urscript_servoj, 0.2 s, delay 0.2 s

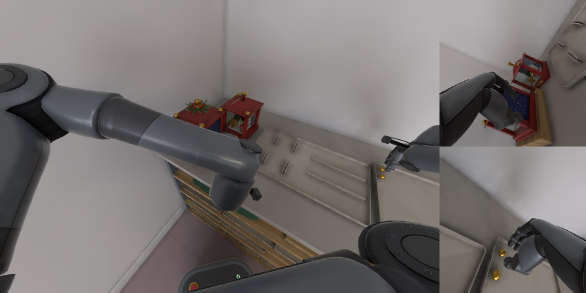R joints 57 122 -102 102 59 -34 76, 346 -744 45, -12 -7 -99, 54 -84 -1, 24, tips 17 27 123, 25 67 125, 6 67 125, -13 40 67. L joints 103 30 -86 123 -149 97 -98, 456 -85 146, 61 21 -76, -74 48 -46, 17, tips 17 -23 124, 25 -69 125, 6 -44 75, -13 -40 67. Torso joints 542. Base. Camera 128 -15 517, 68 -13 -72, -18 -98 0
servoj([0.9924, 2.1374, -1.7831, 1.7747, 1.0382, -0.5886, 1.3343]) # right
rq_move(191) # right
set_thumb([0.017, 0.027, 0.123]) # right
set_index([0.025, 0.067, 0.125]) # right
set_middle([0.006, 0.067, 0.125]) # right
set_ring([-0.013, 0.040, 0.067]) # right
servoj([1.7946, 0.5275, -1.4975, 2.1419, -2.6053, 1.6866, -1.7134]) # left
rq_move(211) # left
set_thumb([0.017, -0.023, 0.124]) # left
set_index([0.025, -0.069, 0.125]) # left
set_middle([0.006, -0.044, 0.075]) # left
set_ring([-0.013, -0.040, 0.067]) # left
set_torso([0.542])
set_base([0.000, 0.000, 0.0000])

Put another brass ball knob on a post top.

servoj([0.9706, 2.0804, -1.8092, 1.7521, 0.9642, -0.5652, 1.4326]) # right
rq_move(190) # right
set_index([0.025, 0.068, 0.125]) # right
set_ring([-0.013, 0.040, 0.066]) # right
set_thumb([0.017, -0.023, 0.123]) # left
set_ring([-0.013, -0.040, 0.066]) # left
set_base([0.000, 0.000, 0.0004])
